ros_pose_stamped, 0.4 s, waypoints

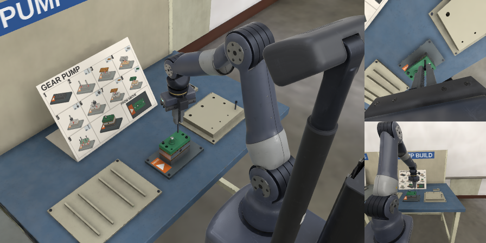R 480 -62 144, -1 0 -100, -34 -94 1, 8. Base. Camera -222 700 1081, 49 -55 -67, -74 -68 2
pose: {position: {x: 0.4798, y: -0.0620, z: 0.1442}, orientation: {x: 0.985, y: -0.173, z: -0.004, w: 0.003}}
gripper: {position: 0.0083}
base: {forward: 0.0000, left: 0.0000, turn_left: 0.000}

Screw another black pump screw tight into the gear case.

pose: {position: {x: 0.4800, y: -0.0612, z: 0.1207}, orientation: {x: 0.985, y: -0.173, z: -0.004, w: 0.003}}
gripper: {position: 0.0000}
base: {forward: 0.0000, left: -0.0001, turn_left: 0.000}
